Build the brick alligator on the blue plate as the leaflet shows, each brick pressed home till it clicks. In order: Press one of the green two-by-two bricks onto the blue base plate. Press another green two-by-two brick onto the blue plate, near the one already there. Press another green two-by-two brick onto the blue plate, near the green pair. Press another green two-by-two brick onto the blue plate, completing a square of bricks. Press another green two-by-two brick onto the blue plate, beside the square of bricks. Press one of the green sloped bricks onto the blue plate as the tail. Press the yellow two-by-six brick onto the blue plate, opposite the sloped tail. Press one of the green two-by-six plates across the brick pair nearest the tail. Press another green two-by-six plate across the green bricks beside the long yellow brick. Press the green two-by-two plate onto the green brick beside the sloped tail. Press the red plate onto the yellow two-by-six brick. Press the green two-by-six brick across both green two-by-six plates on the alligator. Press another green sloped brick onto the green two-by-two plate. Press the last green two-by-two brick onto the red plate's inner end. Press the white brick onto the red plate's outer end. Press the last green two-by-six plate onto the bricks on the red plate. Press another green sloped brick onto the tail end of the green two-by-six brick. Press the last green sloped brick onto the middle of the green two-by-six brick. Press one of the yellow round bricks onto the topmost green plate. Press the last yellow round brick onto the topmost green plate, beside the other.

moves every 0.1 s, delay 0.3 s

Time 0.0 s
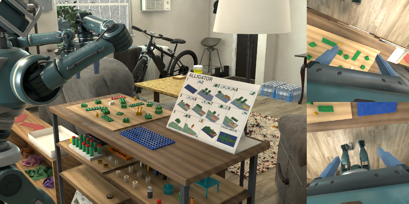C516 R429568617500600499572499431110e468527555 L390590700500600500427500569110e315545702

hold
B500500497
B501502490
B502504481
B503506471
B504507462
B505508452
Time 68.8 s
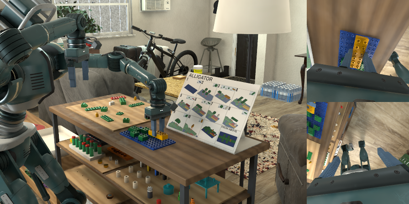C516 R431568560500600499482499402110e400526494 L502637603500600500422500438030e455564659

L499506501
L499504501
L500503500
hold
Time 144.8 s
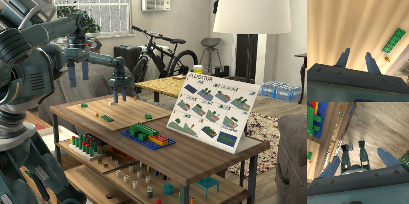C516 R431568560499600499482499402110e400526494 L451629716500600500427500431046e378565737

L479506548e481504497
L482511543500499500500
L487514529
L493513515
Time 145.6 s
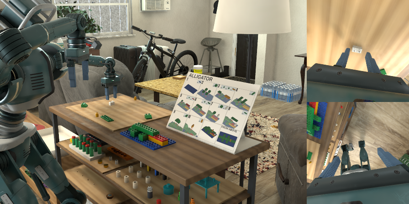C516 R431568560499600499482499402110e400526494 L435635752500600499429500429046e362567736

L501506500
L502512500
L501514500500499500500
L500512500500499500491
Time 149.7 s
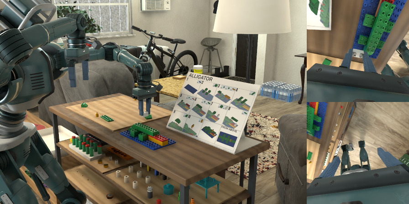C516 R431568560500600499482499402110e400527494 L490624636499600500424499435030e447557693

L523496451499501499500
L522499453500502499500
L520506456
L518513463
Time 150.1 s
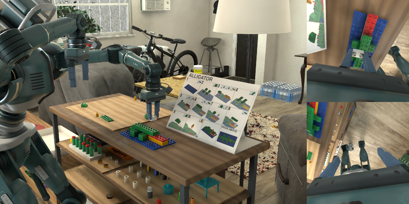C516 R431568560500600499482499402110e400527494 L498622617499600500423500436030e453558676

L512517478
L506516491
L502510499
hold
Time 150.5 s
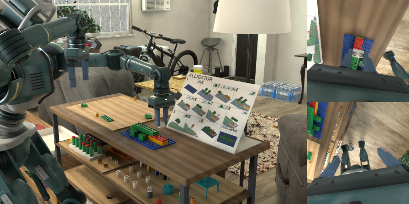C516 R431568560500600499482499402110e400527494 L507624598499600500422500437030e454562652

hold
hold
L501505501
L502510502
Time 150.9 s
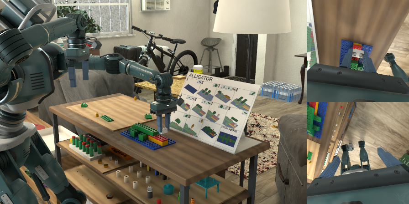C516 R431568560500600499482499402110e400527494 L508629596500600500422500437030e454565647

L501513501
L501512500
L500509500
L500506500
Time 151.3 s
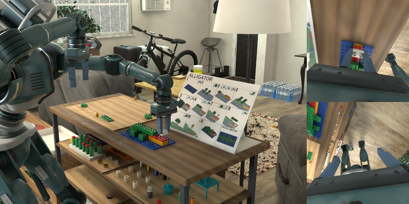C516 R431568560500600499482499402110e400527494 L509632596500600500422500437030e454566647

L500505500
L500504500
hold
hold
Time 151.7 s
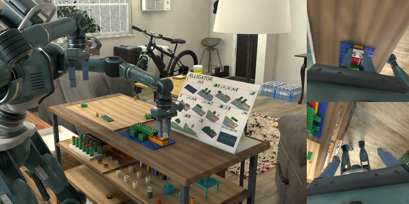C516 R431568560500600499482499402110e400527494 L509635596500600500422500437030e453568646

L499501501
hold
L500501501
L501501501
hold
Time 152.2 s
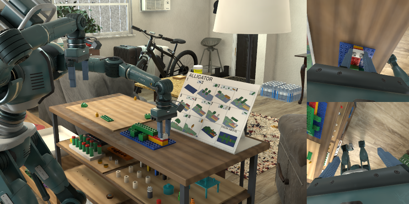C516 R431568560500600499482499402110e400527494 L509636596501600500422500437030e453568646

L500502499
L500504499
L500507500
L500510500
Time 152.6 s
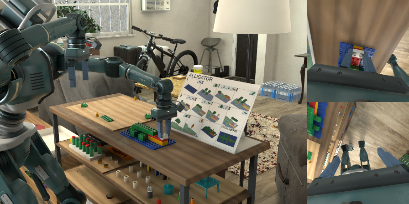C516 R431568560500600499482499402110e400527494 L509636596500600500422500437030e453568646

L500510500
L500511500
hold
L500508500
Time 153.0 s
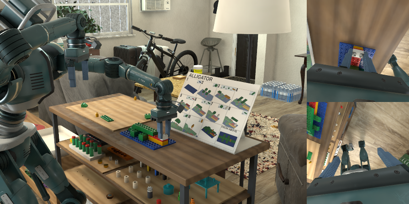C516 R430568560500600499482499402110e400526494 L509636596500600500422500437030e453569646

L500505500
L500504500
hold
hold
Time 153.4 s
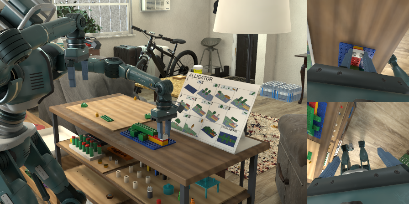C516 R430568560500600499482499402110e400527494 L509636596500600500422500437030e453569646

L500502500500500500505
L500501500500500500510
L500500500500500500509
L500498500
L500492500
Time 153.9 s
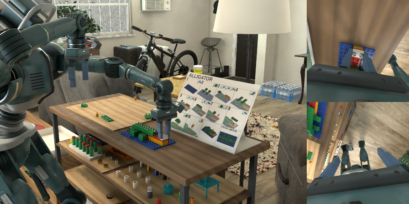C516 R431568560500600499482499402110e400527494 L509636596500600500422500437035e453569646

L499486501
L492480510
L482478522500501501507
Re500500500 L473485534e502480556
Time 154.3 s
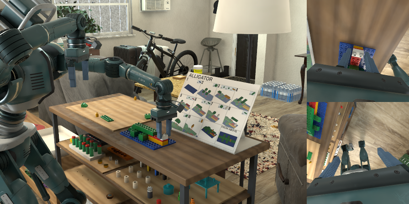C516 R431568560500600499482499402110e400527494 L509635596500600500422500437039e453568647

L467494541500502500500e497485562
L464499544e492489560
L465501543500501501500e488493554
L465501543500501501500e484495551
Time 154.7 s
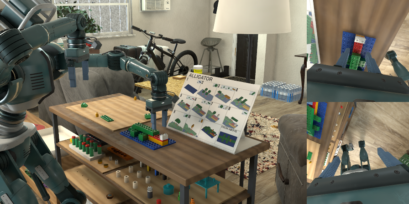C516 R431568560499600499482499402110e400527494 L502627605500600500422500438046e455561663

L465501543500502501500e480497550
L464501543
L464502543501502501500
L465502544
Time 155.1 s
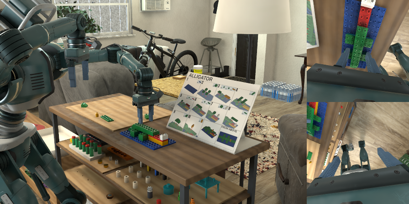C516 R431568560500600499482499402110e400527494 L487627623501600500420500440046e449557688

L465502544500501501500
L464501544500501501500
L464501543500502501500
L465501543
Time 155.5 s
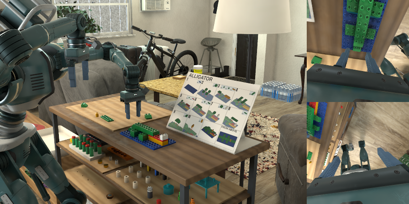C516 R431568560500600499482499402110e400527494 L472628642501600500419500442046e438557708

L465502543501501500500
L465502543501502500500
L465503543
L468508539500501501500
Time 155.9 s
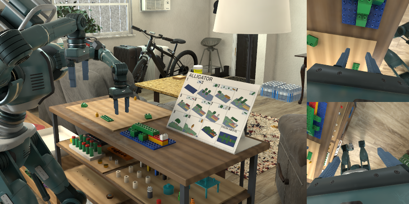C516 R431568560499600499482499402110e400527494 L457628660500600499418500443046e419560725

L472513534500501501500
L482516522
L492515511
L497509504
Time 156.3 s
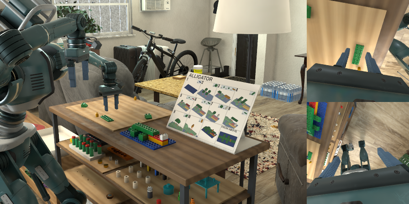C516 R431568560499600499482499402110e400527494 L442630678501600500416500445046e393564736

hold
hold
hold
L499509498
